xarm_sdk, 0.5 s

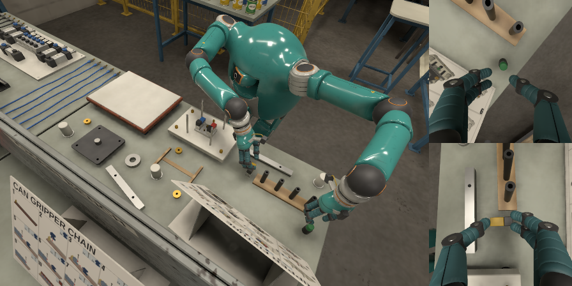R 402 315 77, -15 46 -88, 95 31 0, 34, tips 0 -27 146, 12 25 147, -12 25 147. L 426 596 122, 0 1 -100, -73 68 1, 29, tips 0 24 145, 12 -23 146, -12 -23 147. Base. Camera 862 527 765, -45 -42 -79, -75 66 8
right.set_servo_cartesian([402.4, 315.0, 76.6, 179.7, -28.8, 108.2])
right.set_gripper_position(231)
right.move_thumb(0.0, -26.5, 145.9)
right.move_index(11.5, 24.9, 147.0)
right.move_middle(-11.5, 24.8, 146.9)
left.set_servo_cartesian([425.6, 595.9, 121.7, 179.4, 0.4, -133.1])
left.set_gripper_position(197)
left.move_thumb(0.0, 23.6, 145.1)
left.move_index(11.5, -22.6, 146.4)
left.move_middle(-11.5, -22.6, 146.5)
base.move(0.0, 0.0, 0.0)

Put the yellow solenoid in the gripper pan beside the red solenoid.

right.set_servo_cartesian([401.8, 316.9, 74.6, 179.3, -28.9, 108.5])
right.set_gripper_position(499)
right.move_thumb(0.0, -46.5, 145.9)
right.move_index(11.5, 44.9, 147.0)
right.move_middle(-11.5, 44.8, 146.9)
left.move_thumb(0.0, 24.0, 145.3)
left.move_index(11.5, -22.0, 146.6)
left.move_middle(-11.5, -22.9, 146.6)
